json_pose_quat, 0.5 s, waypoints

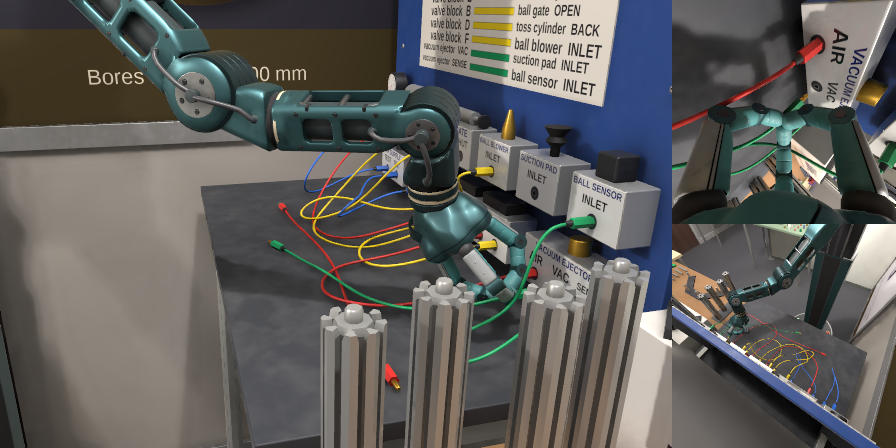R 623 -305 45, 61 -33 -72, 41 -65 64, 0, tips 0 -9 137, 5 3 134, -9 5 137. Base. Camera 239 -895 375, 25 91 -34, 97 -26 1
{"arm": {"position": [0.623, -0.305, 0.045], "rotation": [0.279, 0.873, 0.313, 0.249], "gripper": 0.000, "thumb": [0.000, -0.009, 0.137], "index": [0.005, 0.003, 0.134], "middle": [-0.009, 0.005, 0.137]}, "base": [0.000, 0.000, 0.000]}

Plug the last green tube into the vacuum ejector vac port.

{"arm": {"position": [0.645, -0.308, 0.044], "rotation": [0.279, 0.872, 0.310, 0.258], "gripper": 0.001, "thumb": [0.000, 0.006, 0.125], "index": [-0.008, -0.005, 0.122], "middle": [0.009, -0.006, 0.120]}}
